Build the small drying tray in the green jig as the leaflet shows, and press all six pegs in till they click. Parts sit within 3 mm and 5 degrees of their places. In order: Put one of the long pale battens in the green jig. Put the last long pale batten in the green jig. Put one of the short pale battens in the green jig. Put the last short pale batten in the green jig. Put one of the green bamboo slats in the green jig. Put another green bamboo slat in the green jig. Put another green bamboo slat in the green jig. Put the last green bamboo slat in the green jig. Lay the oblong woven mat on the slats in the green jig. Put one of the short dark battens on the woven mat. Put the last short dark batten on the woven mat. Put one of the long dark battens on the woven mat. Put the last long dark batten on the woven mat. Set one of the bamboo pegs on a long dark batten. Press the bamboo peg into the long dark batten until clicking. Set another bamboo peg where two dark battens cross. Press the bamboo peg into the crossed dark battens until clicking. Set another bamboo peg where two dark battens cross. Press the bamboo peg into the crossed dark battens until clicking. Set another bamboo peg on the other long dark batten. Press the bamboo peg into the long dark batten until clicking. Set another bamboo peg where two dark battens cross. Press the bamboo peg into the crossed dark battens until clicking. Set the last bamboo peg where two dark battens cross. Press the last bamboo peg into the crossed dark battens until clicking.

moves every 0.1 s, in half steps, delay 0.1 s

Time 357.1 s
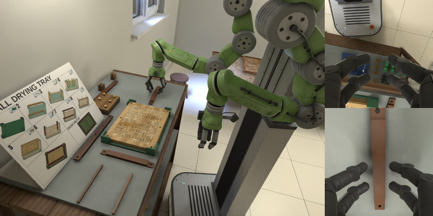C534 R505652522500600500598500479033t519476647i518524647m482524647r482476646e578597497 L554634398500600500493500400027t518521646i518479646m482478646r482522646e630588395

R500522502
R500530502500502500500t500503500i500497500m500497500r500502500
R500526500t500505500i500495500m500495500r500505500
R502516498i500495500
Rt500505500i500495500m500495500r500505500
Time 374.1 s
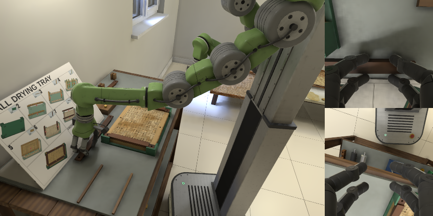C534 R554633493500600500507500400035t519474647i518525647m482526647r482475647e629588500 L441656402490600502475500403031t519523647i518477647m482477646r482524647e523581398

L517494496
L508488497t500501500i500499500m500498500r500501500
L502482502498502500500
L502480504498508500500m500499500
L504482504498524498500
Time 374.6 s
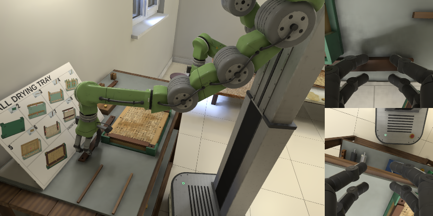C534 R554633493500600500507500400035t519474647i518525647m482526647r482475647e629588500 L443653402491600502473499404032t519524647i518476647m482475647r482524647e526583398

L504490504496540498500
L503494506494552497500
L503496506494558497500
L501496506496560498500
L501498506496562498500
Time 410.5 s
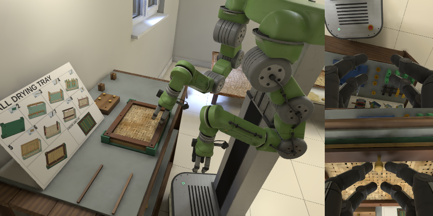C534 R510642441470595509474501403021t518482647i518519647m482513646r482486646e576615488 L555667398500600500493500400035t519525646i518475647m482475647r482525647e630623394

hold
hold
hold
R500492504496498502500
R497484510490496503500
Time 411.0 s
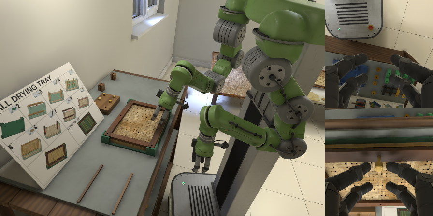C534 R510641441470595508475500403023t518481646i518519647m482519646r482481647e576615488 L555667398500600500493500400035t519525646i518475647m482475647r482525647e630623394

R498482520483496504500
R504488524480494504500
R506496525479494506500
R506504523481494506500
R503510514488496503500
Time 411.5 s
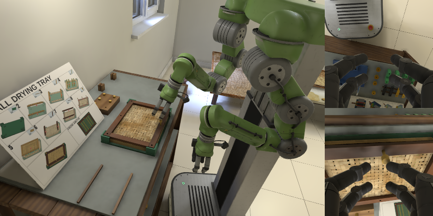C534 R510639446466593490480482404023t518481646i518519646m482519646r482481647e582620495 L555667399500600500493500400035t519525646i518475647m482475647r482525647e630623394

R502514504494498501500
R502518498
R502524498
R500528498i500501501
R500532500
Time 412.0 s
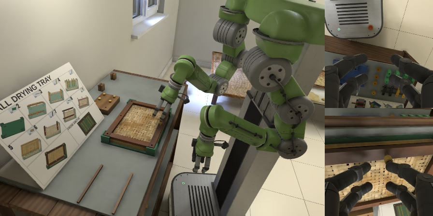C534 R511643446465593486481479404022t518481646i518519645m482519646r482481647e584623497 L555667399500600500493500400035t519525646i518475647m482475647r482525647e630623394

R498534502i500501502
R496532502
R496530502
R496532504i500501503
R496532504i500502504
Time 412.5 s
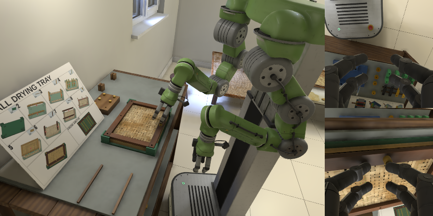C534 R511645446465592485482477404021t518481646i518518644m482519646r482481647e585625497 L555667399499600500493500400035t519525646i518475647m482475647r482525647e630623394

R496530504i500502505
R498522504i500503506
R499510506e502492502
R499496506i500504506e500486500 Le502496500
R500484504
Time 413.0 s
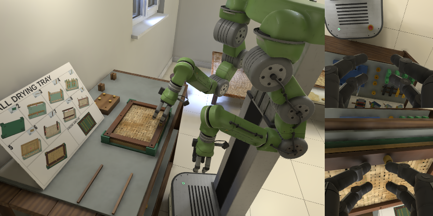C534 R511644447466593486481478404023t518481646i518519648m482519646r482481647e585623498 L555667399500600500493500400035t519525646i518475647m482475647r482525647e630623394

R498478500
R500480500i500499498
R500490500i500498497
Ri500498497
R500498500
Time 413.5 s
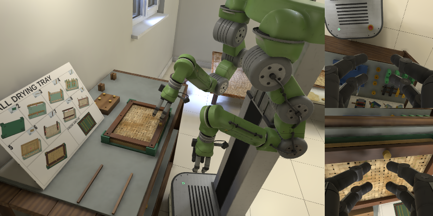C534 R511641447465593487481480404023t518481646i518519647m482519646r482481647e584621497 L555667399500600500493500400035t519525646i518475647m482475647r482525647e630623394

hold
R498498502m500501500
R489492505
R473486511502500500500
R437488528504502498500
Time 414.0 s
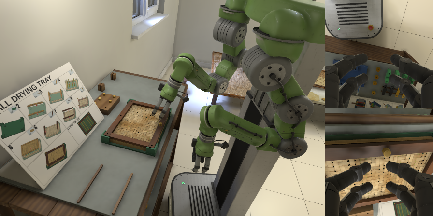C534 R508639448465593488481480404023t518481646i518519647m482519647r482481647e582621495 L555667399500600500493500400035t519525646i518475647m482475647r482525647e630623394

R403494543508502497500
R380500556512504497500
R369502565514504497500
R368502571514504497500
R372502576512504497500
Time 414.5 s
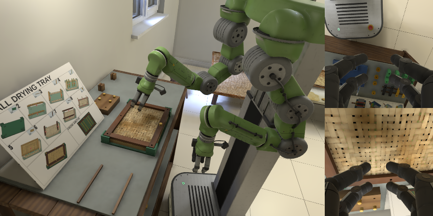C534 R478639462469595498478491403023t518481646i518519647m482520647r482481647e562616488 L555667398500600500493500400035t519525646i518475647m482475647r482525647e630623394

R376504576512504499500
R380508576512504499500
R393510570510504501500
R412510559
R438512542504502502500
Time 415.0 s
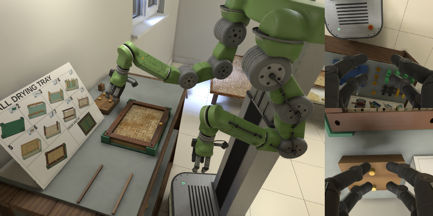C534 R449642480471595507475499403023t518481646i518519647m482520647r482481647e538609488 L555667399500600500493500400035t519525646i518475647m482475647r482525647e630623394

R463514526
R485508513
hold
hold
R502500500
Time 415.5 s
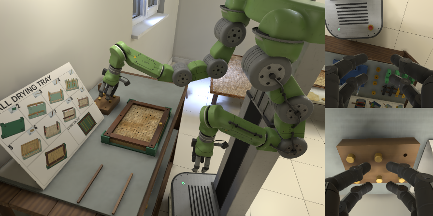C534 R444643483470595508474500403023t518481646i518519647m482520647r482481647e535609489 L555667399500600500493500400035t519525646i518475647m482475647r482525647e630623394

hold
R502504500
R504510500
R504518500500498500500
R502522500
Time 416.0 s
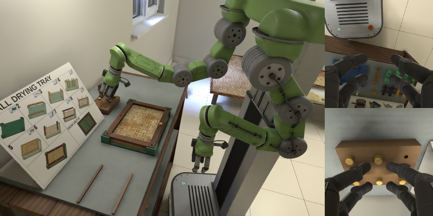C534 R444646483470595508475500403023t518481646i518519647m482520647r482481647e535610489 L555667399500600500493500400035t519525646i518475647m482475647r482525647e630623394

R502520500
R502512500t500502500i500496500m500497500r500503500
R502506500t500505500i500494500m500495500r500505500
hold
Rt500505500i500494500m500495500r500505500
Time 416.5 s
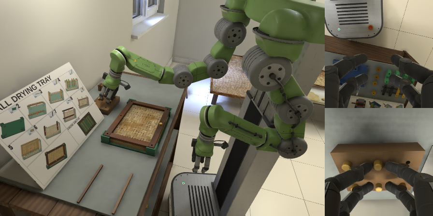C534 R444648483470595507475500403016t518484646i518516647m482516647r482485647e536611489 L555667398500600500493500400035t519525646i518475647m482475647r482525647e630623394

Rt500505500i500494500m500495500r500505500
Rt500505500i500494500m500495500r500505500
Rt500499500i500499500m500495500r500505500
Ri500499499m500495500r500505500
R502504502m500495500r500505500
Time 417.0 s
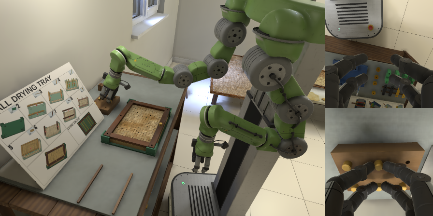C534 R444648483470595507475500403013t518486647i518514647m482509647r482491647e536611489 L555667398500600500493500400035t519525646i518475647m482475647r482525647e630623394

Rm500495500r500505500
Rt500504499i500494498m500496498r500504498
Rt500508497i500489496m500492495r500508495
R502500502i500489496m500491495r500509495
R502492500t500508497
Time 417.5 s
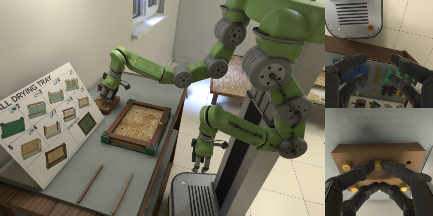C534 R444648483470595508475500403010t518487646i518512646m482506646r482494646e536611489 L555667399500600500493500400035t519525646i518475647m482475647r482525647e630623394

R502482500i500490496
R502474500t500505499i500493498m500495498r500505498e498484500 Le500502500
R502470500t500503499i500495499m500497499r500503499
R502468500
R505466494i500494498
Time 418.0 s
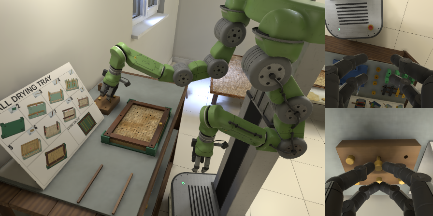C534 R444642483470595508475500403010t518487647i518513647m482507646r482494646e535608489 L555667399500600500493500400035t519525646i518475647m482475647r482525647e630623394

R519468474
R535470447500498500500
R555476415500490498500
R569478392500478498500
R578482381500468498500
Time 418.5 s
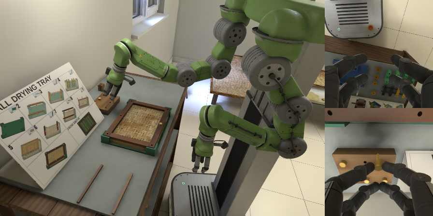C534 R454636467470595505482500402010t518487647i518513647m482507646r482494646e541607483 L555667399500600500493500400035t519525646i518475647m482475647r482525647e630623394

R580486381500462496500t500505498i500492497m500494497r500506497
R582490384498456496500t500506498i500491497
R584492386498452498500t500507497i500490496m500492496r500508496e544498478 Le500502500
R585498390498450500500i500489496r500508496e544500482 Le500504500
R587502390498448500500
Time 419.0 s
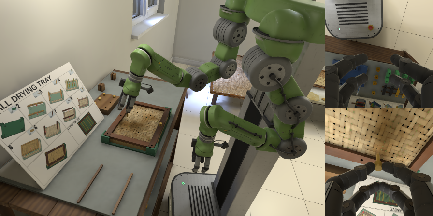C534 R476633437471595494521500402009t518487646i518512647m482506646r482494646e553608477 L555667398500600500493500400035t519525646i518475647m482475647r482525647e629623394

R589506390498450500500
R589508392498456502500
R584512400498472502500
R573514411498486500500
R553514437
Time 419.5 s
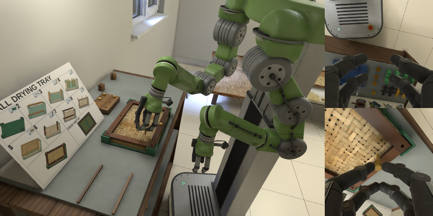C534 R498636410473595485550501413009t518487646i518512647m482506646r482495646e561610471 L555667398500600500493500400035t519525646i518475647m482475647r482525647e629623394

R532514461
R514508485
R504502496t500505498i500493497m500495498r500505498
R502500502500498500500t500503499i500495498m500497499r500503499
hold
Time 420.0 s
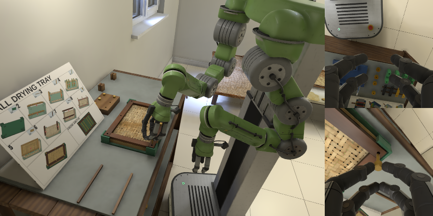C534 R502638405473595484551500414010t518487646i518512647m482507646r482494646e562611469 L555667398500600500493500400035t519525646i518475647m482475647r482525647e629623394

hold
R500502500498500500500t500504499
R500506500
R500508500498500502500
R500508502498500502500
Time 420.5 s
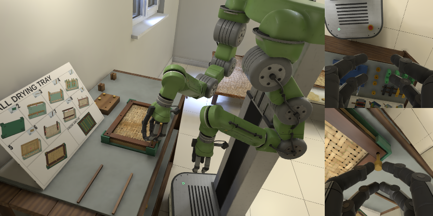C534 R502639405473595483551500414010t518487647i518513647m482507646r482494646e562612470 L555667398500600500493500400035t519525646i518475647m482475647r482525647e629623394

R500506502
hold
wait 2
R502500502
R502504502
R500506502
